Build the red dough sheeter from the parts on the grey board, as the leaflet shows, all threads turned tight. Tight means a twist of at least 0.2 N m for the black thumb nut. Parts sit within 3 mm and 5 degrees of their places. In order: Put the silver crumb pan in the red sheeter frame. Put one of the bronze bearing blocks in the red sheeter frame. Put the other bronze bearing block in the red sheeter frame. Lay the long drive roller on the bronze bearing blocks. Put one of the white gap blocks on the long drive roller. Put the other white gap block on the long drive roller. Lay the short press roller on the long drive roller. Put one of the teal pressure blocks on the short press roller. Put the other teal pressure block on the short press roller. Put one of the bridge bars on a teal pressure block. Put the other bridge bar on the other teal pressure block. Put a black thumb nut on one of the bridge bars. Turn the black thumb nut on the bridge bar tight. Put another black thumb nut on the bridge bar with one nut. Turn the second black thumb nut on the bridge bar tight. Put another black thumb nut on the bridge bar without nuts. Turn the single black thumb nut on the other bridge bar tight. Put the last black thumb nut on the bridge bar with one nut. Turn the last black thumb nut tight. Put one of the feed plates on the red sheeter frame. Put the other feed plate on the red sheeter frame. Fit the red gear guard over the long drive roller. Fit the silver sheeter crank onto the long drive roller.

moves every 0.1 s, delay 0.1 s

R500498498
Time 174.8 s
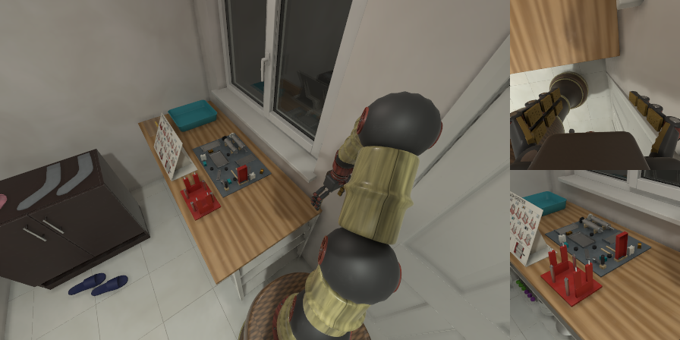C548 R583703383500600500589500545132e557555320

B500502498
R499498499 B500507492
B501515484
B502523476
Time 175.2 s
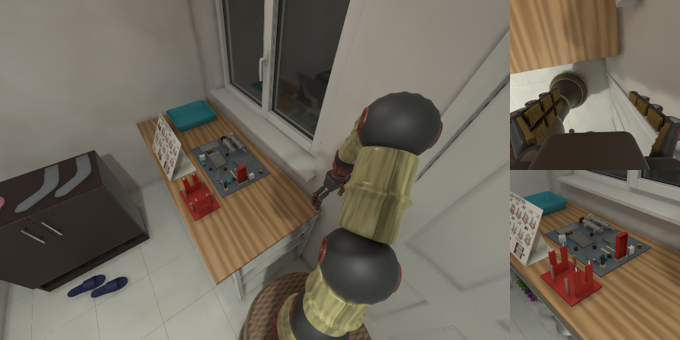C548 R582703383500600499589501545132e556555319

B503530468
B503537461
B504543454
B505549447
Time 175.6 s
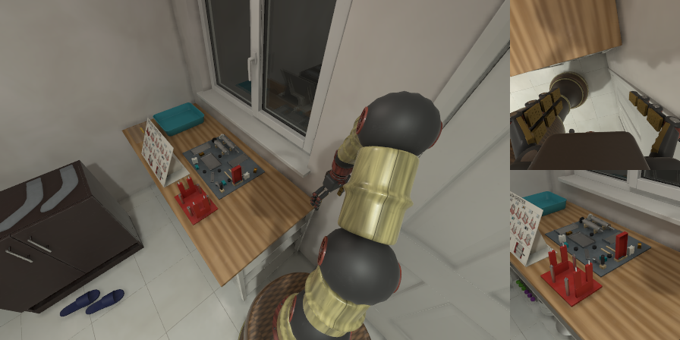C548 R582703383500600499589500545132e557554320

B506555441
B507560436
B508564432
B508567429
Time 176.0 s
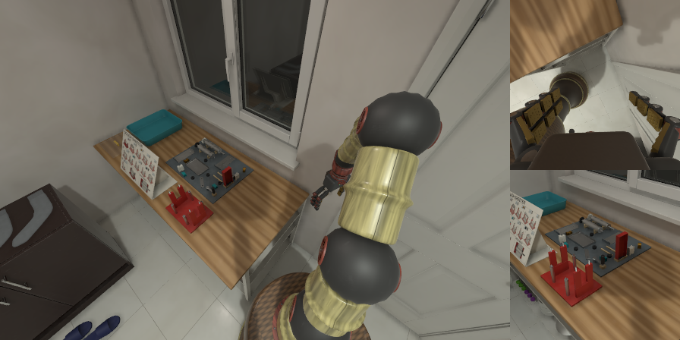C548 R582703383500600499589501545132e556555320

B508569426
B509571424
B509572422
B509572422
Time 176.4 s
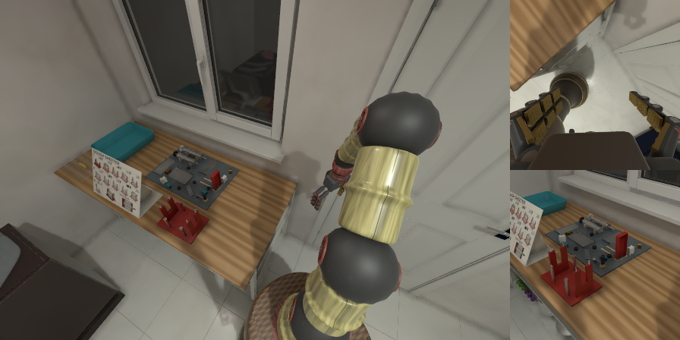C548 R582703383500600499589501545132e558555323

B509572423
B509570425
B508567428
B508564431
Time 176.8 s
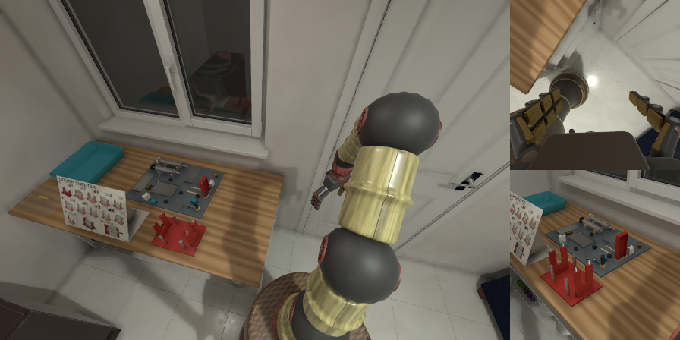C548 R583703384500600500589500545132e559555323

B507561435
B506556440
B505551446
B505545452
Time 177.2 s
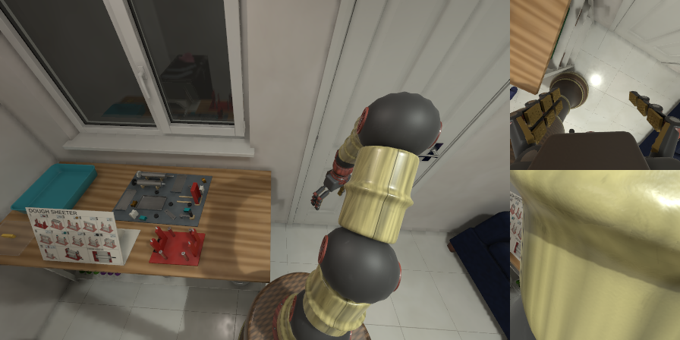C548 R583703384500600500589500545132e559555322

B504539459
R501499499 B503532466
B502525474
B501517482
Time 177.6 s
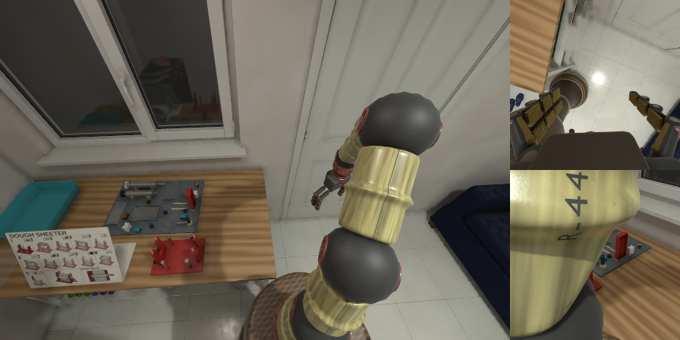C548 R584703383500600500589500545132e558555320

B500509490
B501504496
B503505500
B506511501
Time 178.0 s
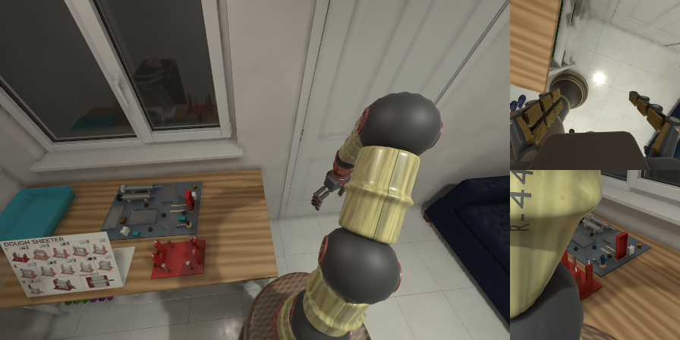C548 R583703383500600500589500545132e557555320

B510518501
B513524500
B516530500
B520537500
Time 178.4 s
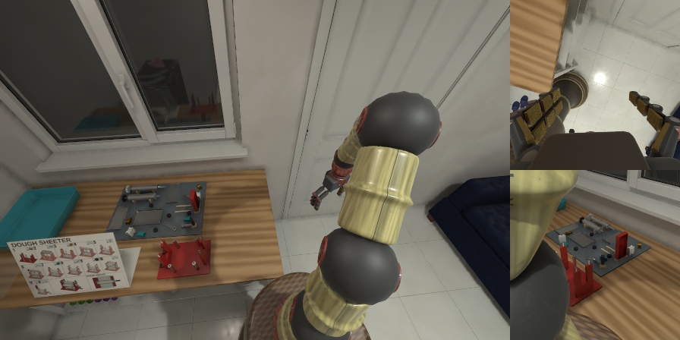C548 R582703383500600499589500545132e557555319

B523542501
B525546501
B527551501
B529555500
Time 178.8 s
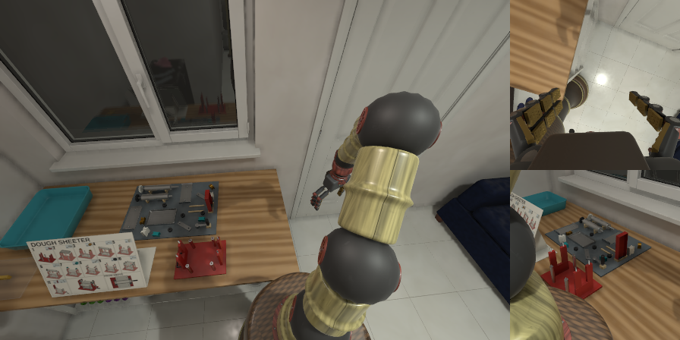C548 R582703383500600499589500545132e559555319

B531558500
B533561501
B534563501
B534564501
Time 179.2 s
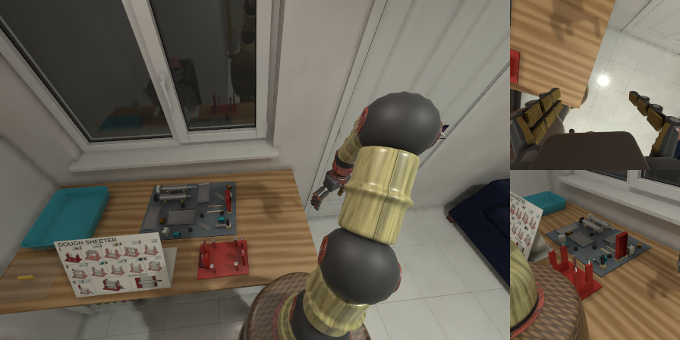C548 R583703383500600499589500545132e556555320

B534564501
B535564501
B534564500
B533562500
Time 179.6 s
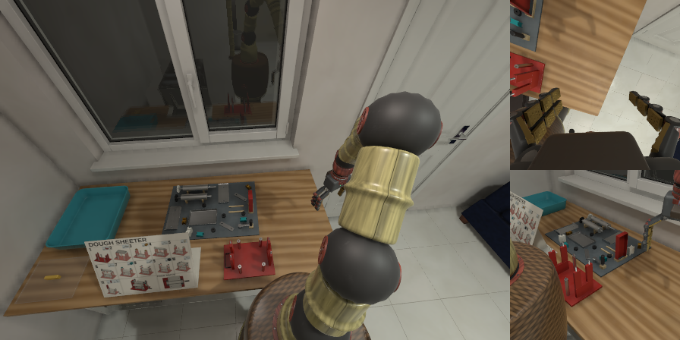C548 R583703383500600499589500545132e561555320

B532560501
B531557501
B529554501
B527550500
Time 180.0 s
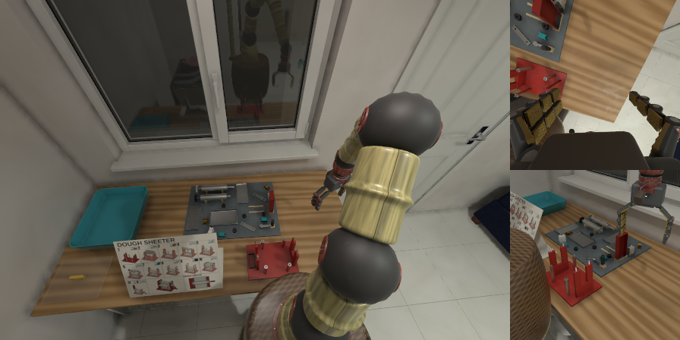C548 R584703383500600499589500545132e561555320

B524546500
B522541501
B519535501
B515529500
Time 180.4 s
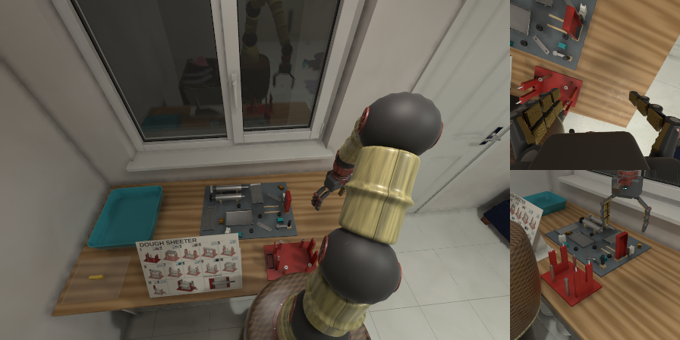C548 R584703383500600500589500545132e560555320

B512523500
B509516500
B506510500
hold
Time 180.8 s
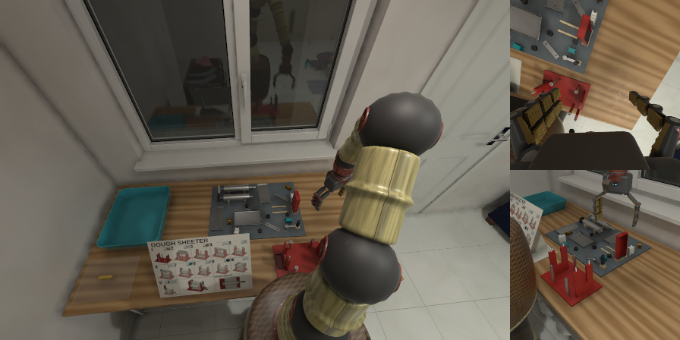C548 R584702383500600500589500545132e559555320

hold
hold
hold
hold
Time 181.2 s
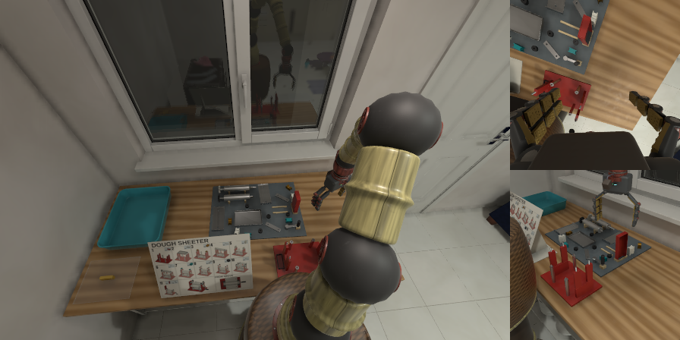C548 R583703383500600499589500545132e557555320

hold
B496503500
B488509500
B481514500
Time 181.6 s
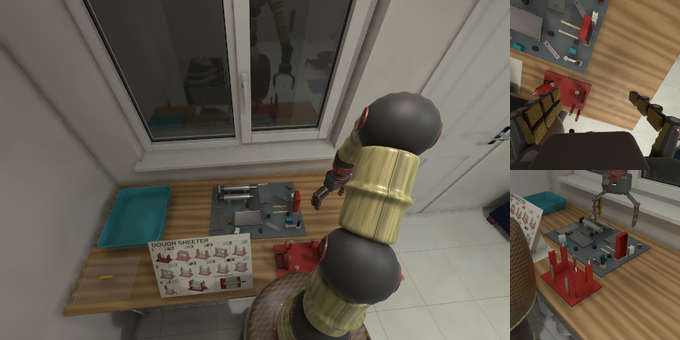C548 R583703382500600499589501545132e557555319

B481514500
B488508500
hold
hold
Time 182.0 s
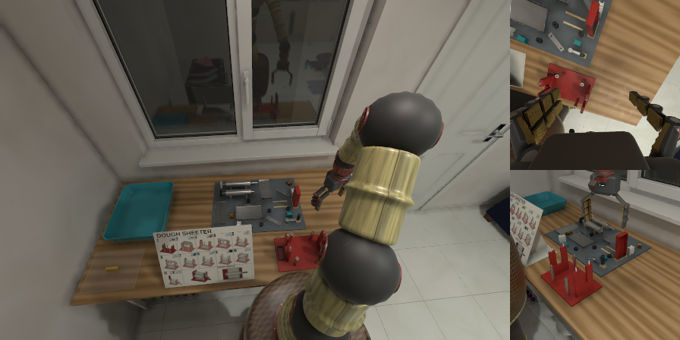C548 R583701384500600500589500545132e557554323

hold
hold
hold
hold
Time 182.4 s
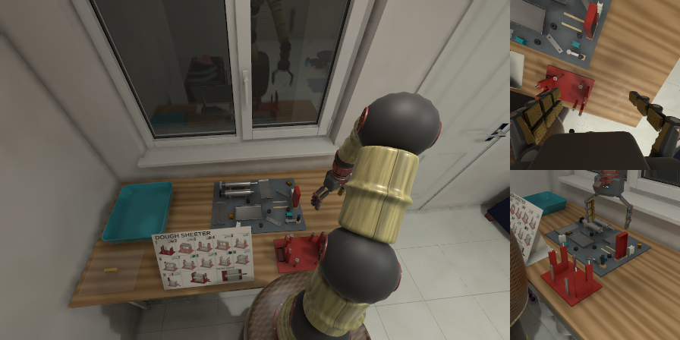C548 R583703382500600499589501545132e557555319

hold
hold
hold
R497490500500499500473
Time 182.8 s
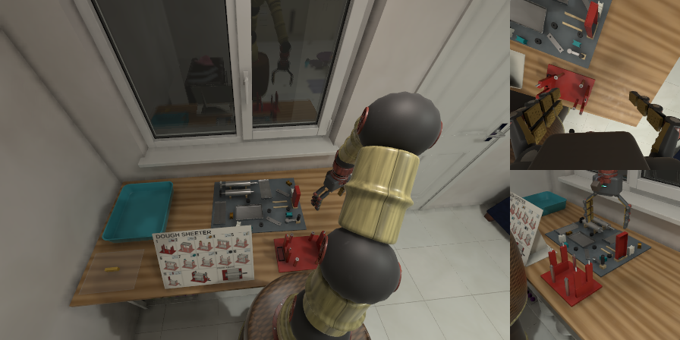C548 R583703383500600499589500545132e557555320

R492483500500498500500
R482490502500494500500
R471506505500490500500
R460519510500486500500
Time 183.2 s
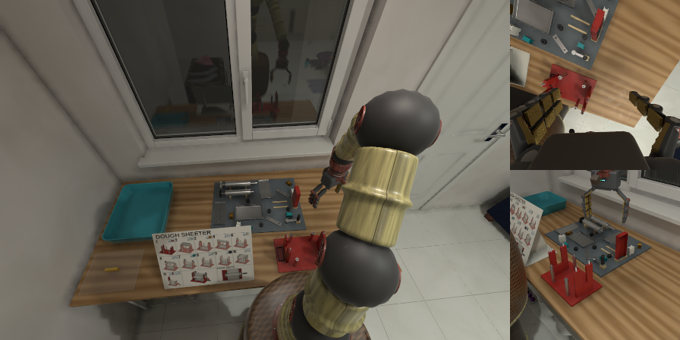C548 R578700384500600499586500551132e554553318

R452526514501484500500
R448528513501483501500
R448528512501482501500
R448527512501482501500
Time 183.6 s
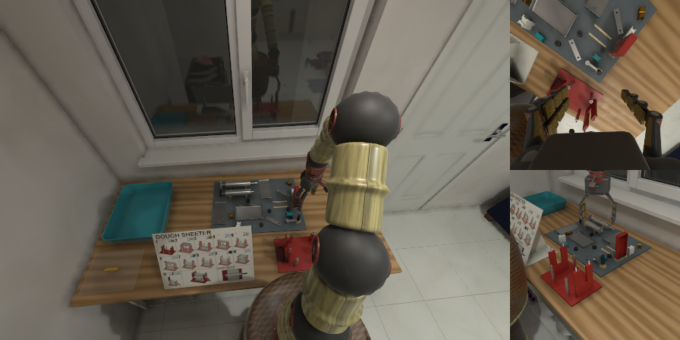C548 R558711390500600499572500570105e547558326

R448528512501482501500
R448528513501482501500
R448528514501482501500
R448528513501482501500
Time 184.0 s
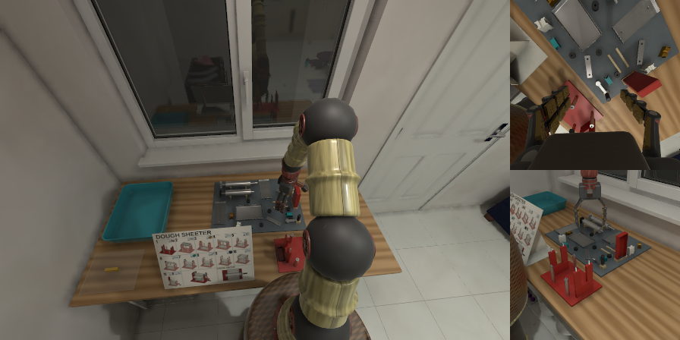C548 R536724396501600499551500586105e537567337

R448528513501482501500
R448528513501482501500
R448528513501482501500
R448528513501482501500
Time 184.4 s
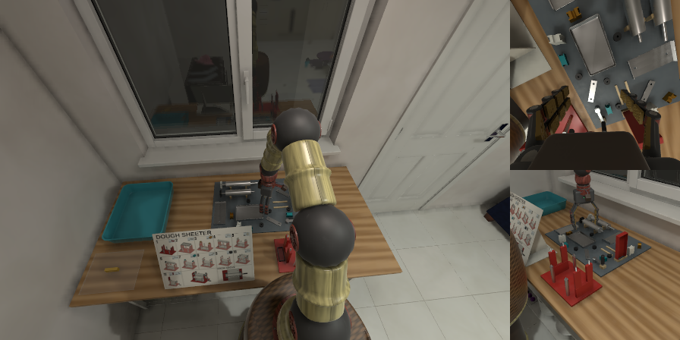C548 R514737402501600499526501597105e524578346

R449528513501483501500
R452527512501484501500
R459525510501486502500
R474523507501491502500
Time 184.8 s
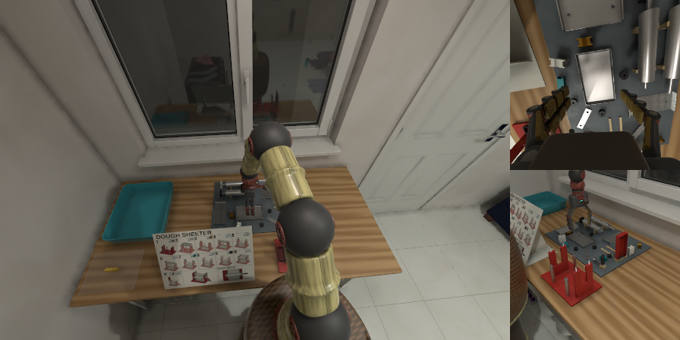C548 R492751408501600499499501600105e508594354

R489521503501495501500
R497515501
R500508500
R501502500
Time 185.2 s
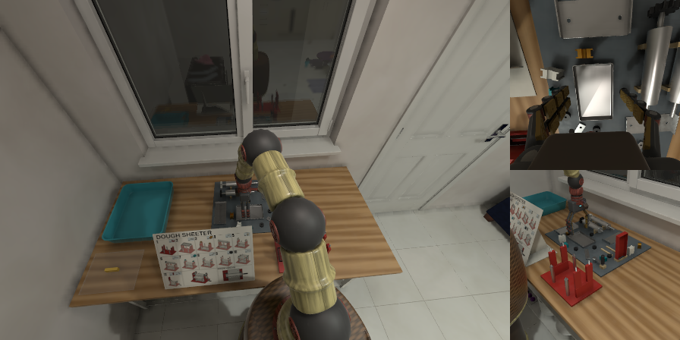C548 R488758409501600500495500600105e506599356

hold
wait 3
R501498499
R501497498
hold
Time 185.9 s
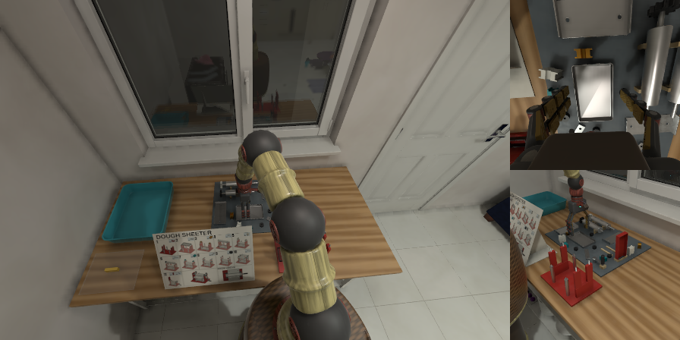C548 R488758410500600500495500600105e506600356

R501497499
hold
hold
hold
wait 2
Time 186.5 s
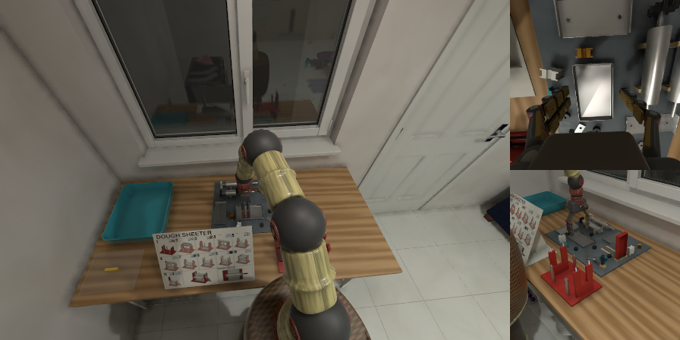C548 R488758409500600500495500600105e506600356

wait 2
R501510498
R501522497500499501500
R501526496
R501521499
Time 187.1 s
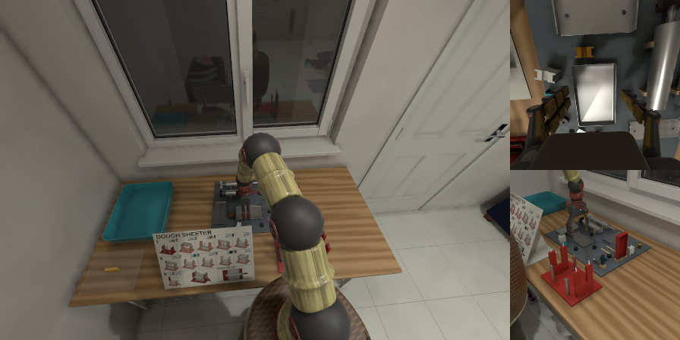C548 R489764409500600500494500600105e505604358

R501515499
R501508499
R501502499
hold
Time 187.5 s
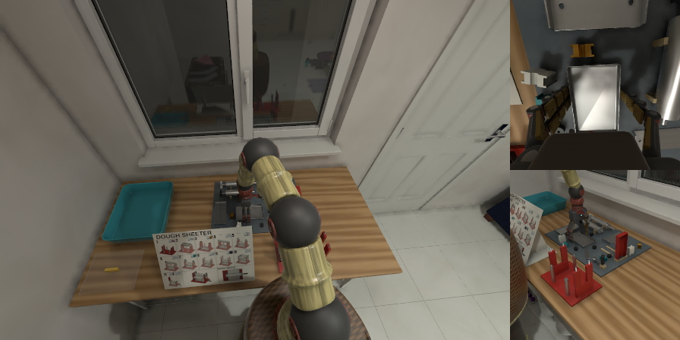C548 R489771409499600500494500600105e505610360

hold
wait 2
R500499499500500500460
R500499499500500500460
R500498499500500500460
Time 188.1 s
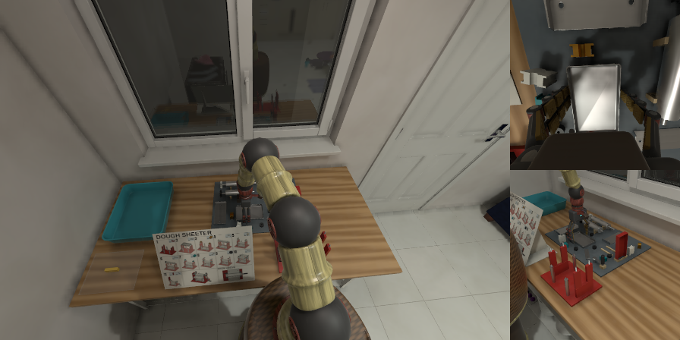C548 R489771409499600500494500600105e505610360

hold
R501498499
R501498499500500500460
R501499499500500500490
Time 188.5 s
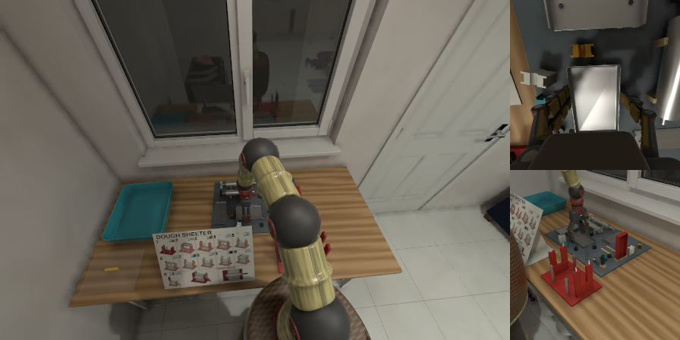C548 R489771409499600500494500600098e505610360

R501499499500500500490
R501499499500500500490
hold
R501492499
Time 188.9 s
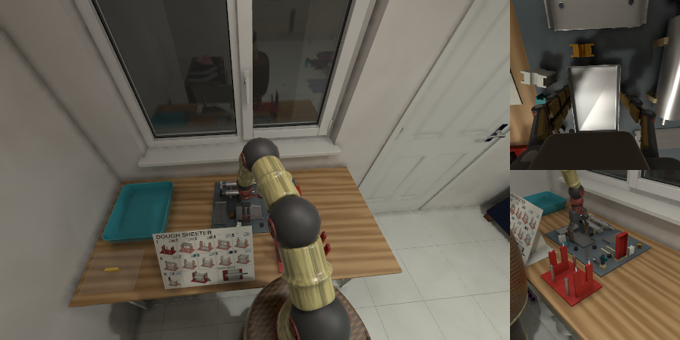C548 R489771409499600500494500600097e505610360

R502479498
R509465493
R521457482
R531455473
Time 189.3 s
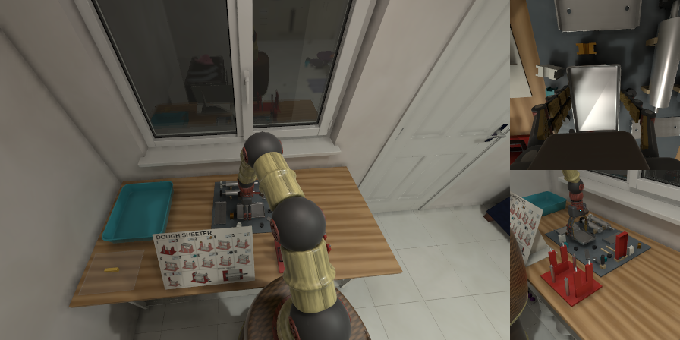C548 R492761406499600500494500600097e507603357

R537456468
R539459467
R540460467
R540462466499499499500
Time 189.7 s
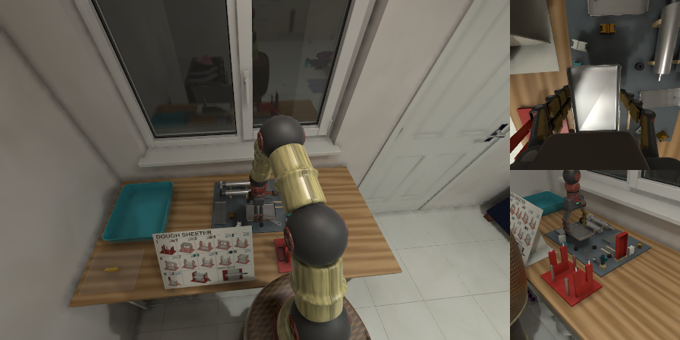C548 R506743394499600501494499600097e516583347

R541463465
R543466463
R545470461
R547475460
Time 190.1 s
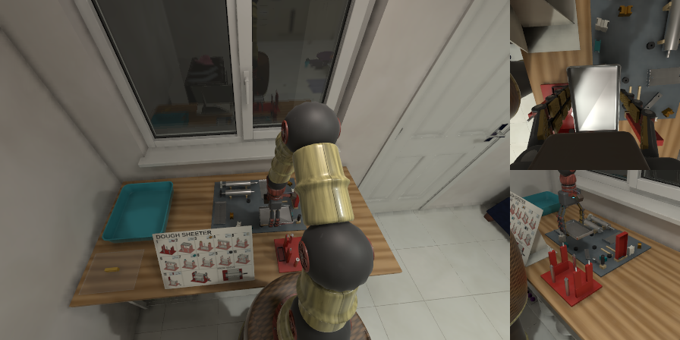C548 R524728379499600501493499600097e528567334

R548479460
R548482459
R548485458499499499500
R544496462
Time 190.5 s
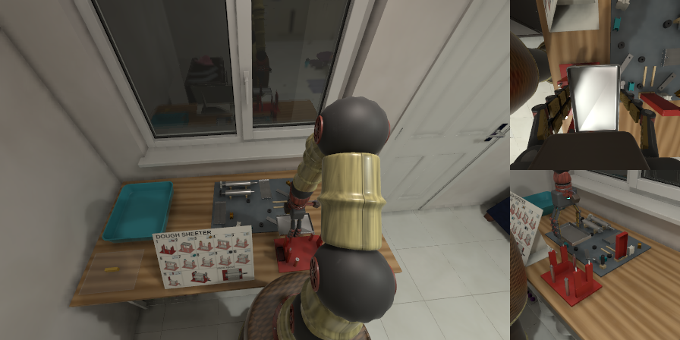C548 R544720362498600501493499600097e539557320

R535512470e521505504
R523524480e517515519
R512529490e512520525
R504525495
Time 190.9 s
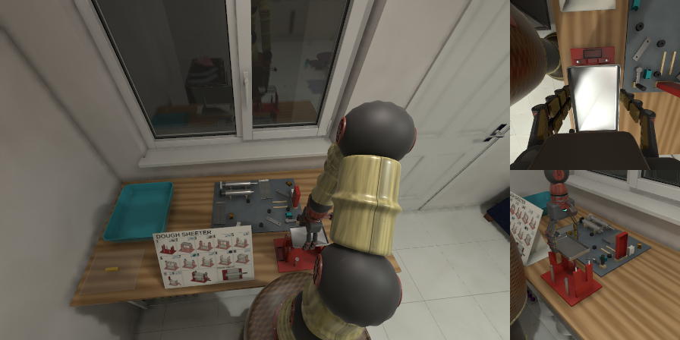C548 R556726351498600500492500600097e548557319

R500514497500500499500
R500505498
hold
R500499498
